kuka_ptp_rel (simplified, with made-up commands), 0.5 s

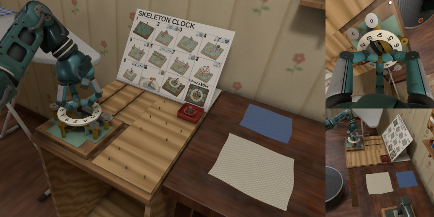R joints -46 8 102 -41 -101 -108, 376 202 850, 0 0 -100, -79 61 0, 10, tips 0 -13 136, 12 7 136, -11 6 136. Torso joints 720. Base. Camera 169 -356 1263, 56 59 -58, 76 -64 9

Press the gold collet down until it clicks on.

PTP_REL {A1 0.03, A2 0.15, A3 1.08, A4 -0.15, A5 -0.91, A6 -0.83}
GRIP(0.0)
SET_index({index_x -0.9, index_y -0.4, index_z -0.9})
